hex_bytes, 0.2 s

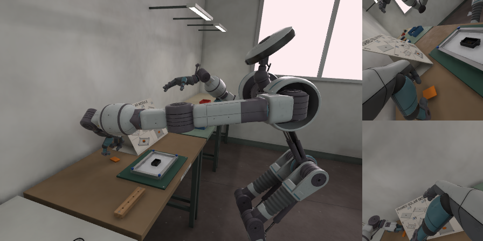R -45 221 1417, -49 43 -76, -81 9 58, 119, tips 21 -14 152, 30 130 154, 6 130 155. L -358 532 1040, -8 100 5, -47 0 -88, 28, tips 24 -24 133, 25 -91 135, 9 -55 93. Camera 1385, 1 30 95, 100 -4 0

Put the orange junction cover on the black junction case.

8008008007FF8008000008008008008008008008008008007FC7B08657FD7428ACC23800800800800800800800800800
